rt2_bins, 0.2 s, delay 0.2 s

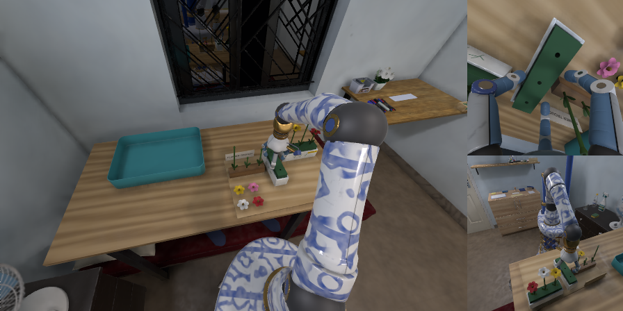R 562 23 90, 0 0 -100, -33 95 0, 72, tips 0 -44 147, 38 22 147, -38 22 147. Base. Camera 18 158 717, 66 6 -75, 9 -100 0

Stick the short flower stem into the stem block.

0 122 154 154 128 129 100 185 128 133 128 124 126 128 132 126 128 128 128 128
